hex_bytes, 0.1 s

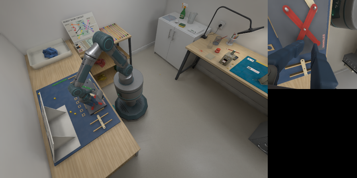R -348 862 438, 27 96 7, 93 -28 22, 26. Base. Camera 1778, -2 83 56, 100 2 0

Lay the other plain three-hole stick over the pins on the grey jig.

6E081E8147F683C747B55800800800
